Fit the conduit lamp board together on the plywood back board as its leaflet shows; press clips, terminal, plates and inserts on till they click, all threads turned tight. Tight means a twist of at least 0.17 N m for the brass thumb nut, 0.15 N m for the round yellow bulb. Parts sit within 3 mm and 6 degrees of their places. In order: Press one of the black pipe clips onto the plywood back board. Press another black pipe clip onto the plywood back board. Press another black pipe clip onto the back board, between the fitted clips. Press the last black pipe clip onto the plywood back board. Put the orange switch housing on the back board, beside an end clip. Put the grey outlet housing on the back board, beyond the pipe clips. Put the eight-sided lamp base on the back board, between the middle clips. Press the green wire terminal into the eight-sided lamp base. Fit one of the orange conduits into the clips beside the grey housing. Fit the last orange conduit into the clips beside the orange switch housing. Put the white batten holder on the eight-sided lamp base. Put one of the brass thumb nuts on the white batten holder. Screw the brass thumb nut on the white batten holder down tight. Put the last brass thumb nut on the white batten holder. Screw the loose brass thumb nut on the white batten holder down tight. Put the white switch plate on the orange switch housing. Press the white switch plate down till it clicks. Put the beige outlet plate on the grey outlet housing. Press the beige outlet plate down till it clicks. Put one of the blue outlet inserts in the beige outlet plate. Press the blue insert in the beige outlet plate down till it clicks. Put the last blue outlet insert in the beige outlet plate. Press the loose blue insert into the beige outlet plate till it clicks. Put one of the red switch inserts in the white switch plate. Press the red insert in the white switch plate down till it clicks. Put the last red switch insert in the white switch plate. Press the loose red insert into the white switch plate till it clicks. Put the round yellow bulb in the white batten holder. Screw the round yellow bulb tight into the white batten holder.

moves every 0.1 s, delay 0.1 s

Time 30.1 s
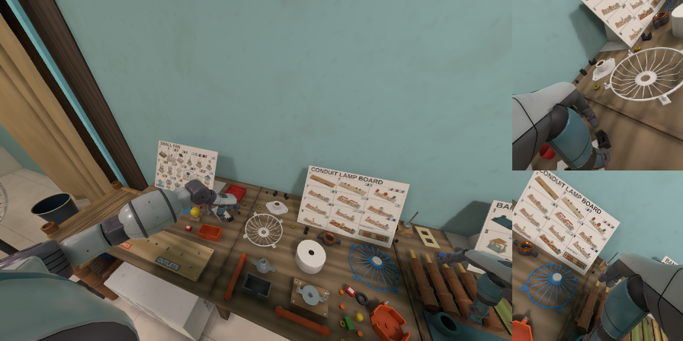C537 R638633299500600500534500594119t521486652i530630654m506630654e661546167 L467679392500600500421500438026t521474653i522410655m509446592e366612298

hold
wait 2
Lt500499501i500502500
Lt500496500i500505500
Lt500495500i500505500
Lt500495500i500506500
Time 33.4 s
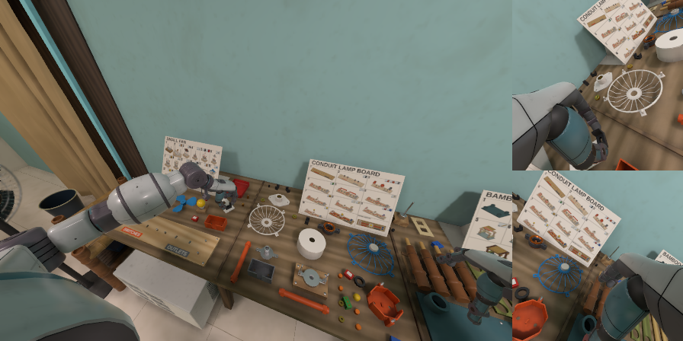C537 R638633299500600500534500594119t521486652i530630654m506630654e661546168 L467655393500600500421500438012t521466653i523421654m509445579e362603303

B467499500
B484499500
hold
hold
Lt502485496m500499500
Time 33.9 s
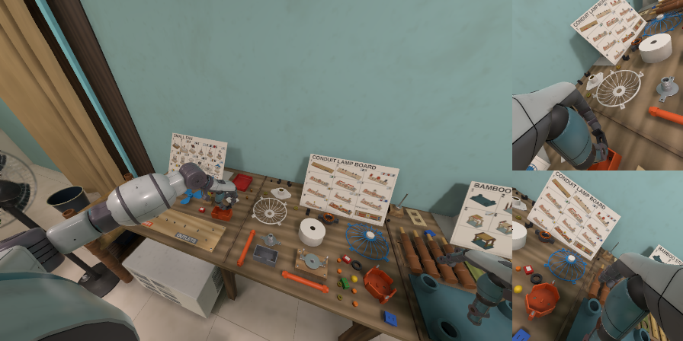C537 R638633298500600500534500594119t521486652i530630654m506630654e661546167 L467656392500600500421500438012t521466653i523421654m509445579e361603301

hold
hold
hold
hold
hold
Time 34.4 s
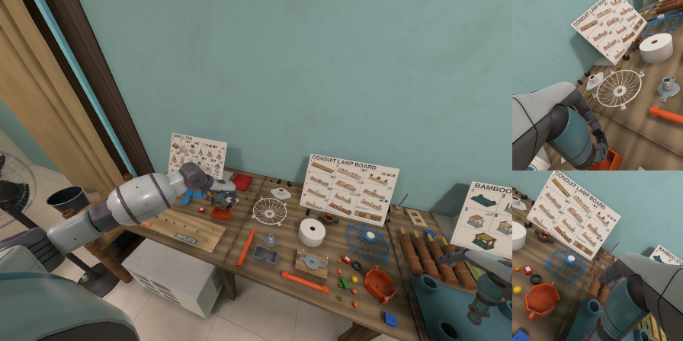C537 R638633299500600500534500594119t521486652i530630654m506630654e661546168 L467656393500600500421500438012t521466653i523421654m509444579e362603302

hold
L489500494500496500500
L476499487500491500500
L465499482500486500500
L459500479500484500500
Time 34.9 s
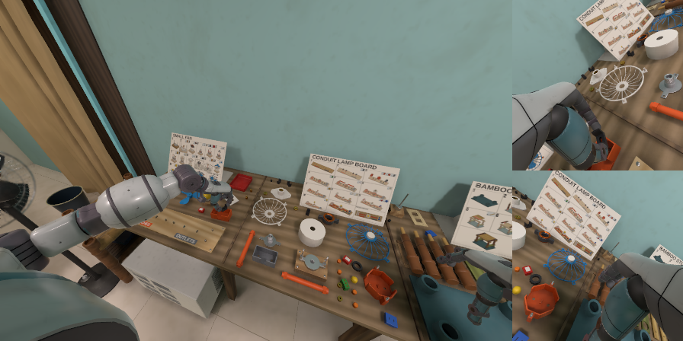C537 R638633298500600500534500594119t521486652i530630654m506630654e661546167 L460656389500600500428500431012t521466653i523421654m509444579e357599298

L459501479500484500500
L462500481500485500500
L464503482500485500500e475435490
L463508481500484500500e482422501
L467516482499484500500e490439503
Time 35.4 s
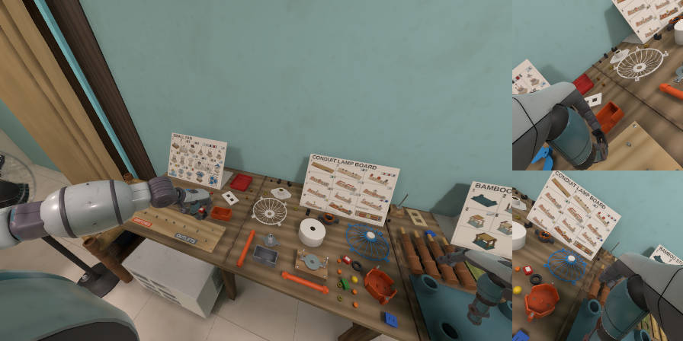C537 R638633299500600500534500594119t521486652i530630654m506630654e661546167 L436657377500600501455501411012t521466653i523421654m509444579e339564287

L477528486499485500500e497488497
L486533493500487500500e500524491
L493530497500492501500e502535490
L498519500500496501500
L501509501
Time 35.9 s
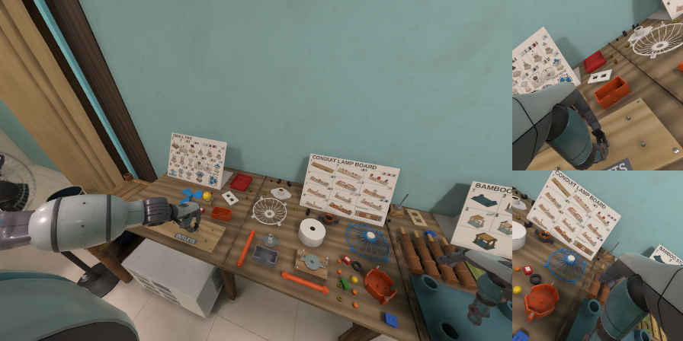C537 R638633299500600500534500594119t521486652i530630654m506630654e661546167 L429671373500600500472500404012t521466653i523421654m509444579e338567284

L501503500
hold
hold
L501502500
L502504500
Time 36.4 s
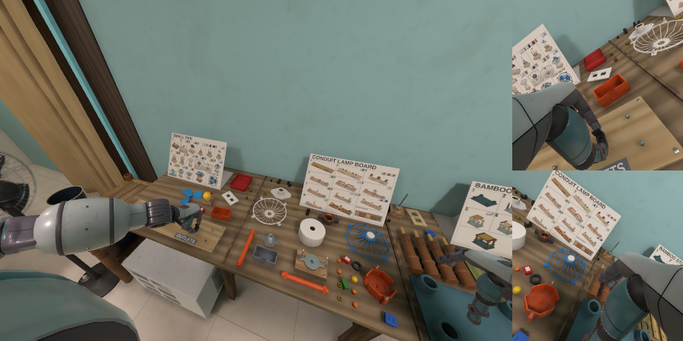C537 R638633299500600500534500594119t521486652i530630654m506630654e661546168 L430673374500600500473500404012t521466653i523421654m509444579e338572283

L501506501
L500507502
L500506502
L499505502
L499504502t503485496
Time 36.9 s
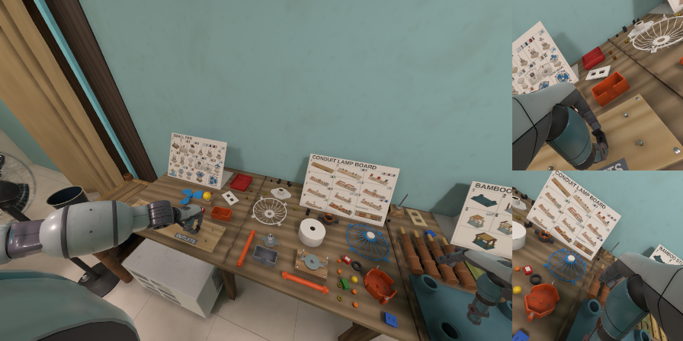C537 R638633299500600500534500594119t521486652i530630654m506630654e661546167 L430676374500600500473500404012t521466653i523421654m509444579e339576283

L499504502
L500504501
L500504500
hold
hold
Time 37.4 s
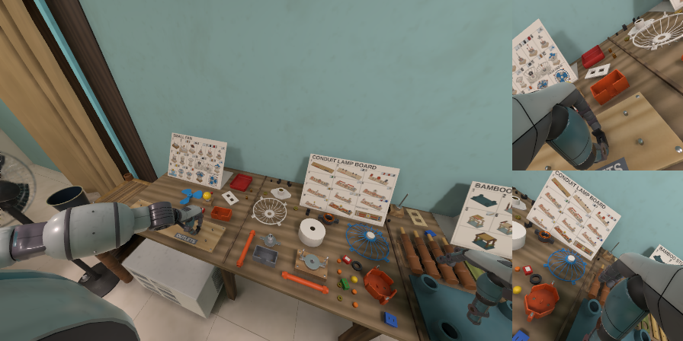C537 R638633299500600500534500594119t521486652i530630654m506630654e661546168 L430677375500600500473500404012t522466653i523421654m509444579e340578282

L500504500t502482495i503517495
L500507500t502478494i503521493
L500509500t502477494i503522493
L499512500
hold
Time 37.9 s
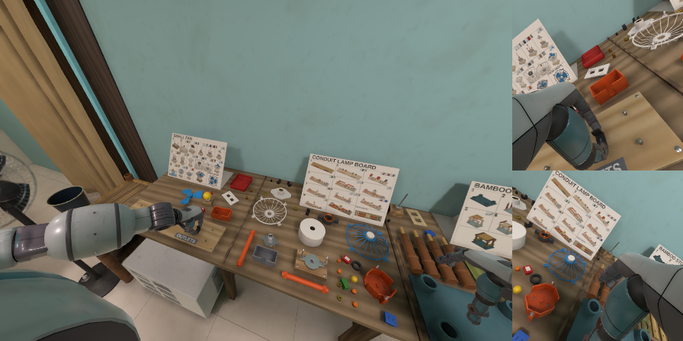C537 R638633299500600500534500594119t521486652i530630654m506630654e661546168 L430678375500600500473500404012t522466653i523422654m509444579e340579283

L499510500
L499507500
L499503500
L500500500
L500497500
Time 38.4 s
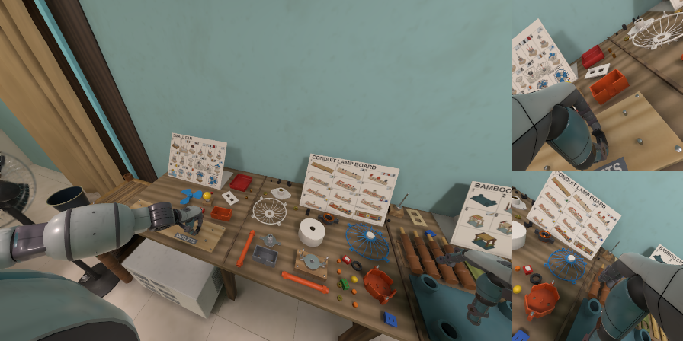C537 R638633299500600500534500594119t521486652i530630654m506630654e661546168 L430678374500600500473500404012t522465653i523421654m509444579e340578282

L500497500
L500497501
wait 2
Lt501488497i502512497
Lt500499500i500499500
Lt500501500
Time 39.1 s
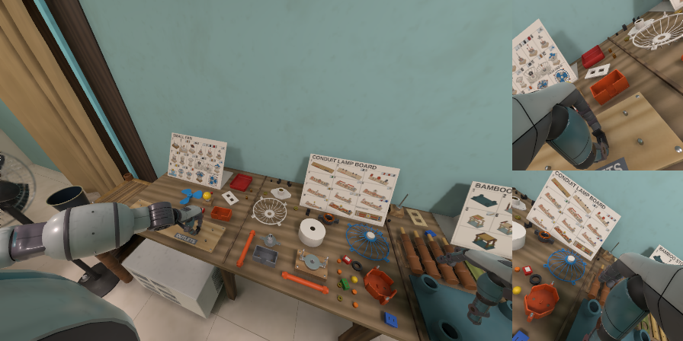C537 R638633299500600500534500594119t521486652i530630654m506630654e661546167 L430677374500600500473500404013t522467653i523421655m509444579e340578282

Li500499500
Li500499500
L500501499t500500499i500499500
Lt500504500i499495500m500500501
Lt500507500i499492500m500501506
Lm500502509
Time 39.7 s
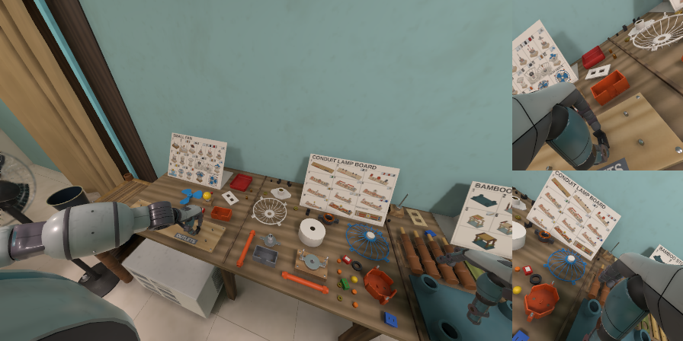C537 R638633299500600500534500594119t521486652i530630654m506630654e661546167 L430677375500600500473500404019t522470653i523417655m509444579e340577282

Lt499502500m500502509
Lm500500507
Lm500499505
L500495500t500499500m500500503
L500485500m499500502
